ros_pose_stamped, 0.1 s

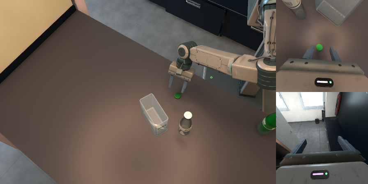R 402 -553 1558, 81 -41 -41, -43 -90 4, 110. L 445 554 1134, 11 44 -89, 96 -27 -1, 54. Camera 419 1123 2237, 17 -42 -89, -97 -21 -8
right_pose: {position: {x: 0.4017, y: -0.5528, z: 1.5582}, orientation: {x: 0.823, y: -0.175, z: 0.523, w: 0.138}}
right_gripper: {position: 0.1100}
left_pose: {position: {x: 0.4453, y: 0.5541, z: 1.1344}, orientation: {x: -0.775, y: -0.588, z: -0.183, w: 0.144}}
left_gripper: {position: 0.0540}

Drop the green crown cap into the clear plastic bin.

right_pose: {position: {x: 0.4016, y: -0.5526, z: 1.5582}, orientation: {x: 0.822, y: -0.175, z: 0.523, w: 0.139}}
left_pose: {position: {x: 0.4384, y: 0.5580, z: 1.0989}, orientation: {x: -0.762, y: -0.600, z: -0.189, w: 0.151}}
